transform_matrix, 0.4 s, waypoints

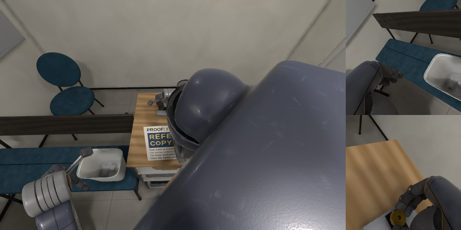R 417 -556 40, -1 1 -100, 82 -57 -1, 19, tips 13 30 124, 24 65 125, 6 63 124, -10 41 57, -21 41 52. L 429 3 229, 0 0 -100, -100 0 0, 96, tips 15 12 123, 21 -106 124, 4 -106 125, -13 -107 122, -28 -104 102. Base. Head -62 54. Camera 66 -67 771, 27 -52 -81, -88 -47 0
right matrix: 0.574 0.819 -0.006 0.417 0.819 -0.574 0.008 -0.556 0.003 -0.009 -1.000 0.040; gripper: 0.019; thumb: 0.013 0.030 0.124; index: 0.024 0.065 0.125; middle: 0.006 0.063 0.124; ring: -0.010 0.041 0.057; little: -0.021 0.041 0.052
left matrix: 0.000 -1.000 -0.002 0.429 -1.000 0.000 0.002 0.003 -0.002 0.002 -1.000 0.229; gripper: 0.096; thumb: 0.015 0.012 0.123; index: 0.021 -0.106 0.124; middle: 0.004 -0.106 0.125; ring: -0.013 -0.107 0.122; little: -0.028 -0.104 0.102
base: 0.000 0.000 0.000
head: -1.083 0.943

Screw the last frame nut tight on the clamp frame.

right matrix: 0.965 0.262 -0.007 0.418 0.262 -0.965 0.007 -0.556 -0.005 -0.008 -1.000 0.040; gripper: 0.004; thumb: 0.017 0.040 0.121; index: 0.023 0.060 0.123; middle: 0.006 0.061 0.123; ring: -0.011 0.042 0.056; little: -0.022 0.042 0.051
left matrix: 0.000 -1.000 -0.002 0.429 -1.000 0.000 0.001 0.003 -0.001 0.002 -1.000 0.229
head: -1.081 0.942
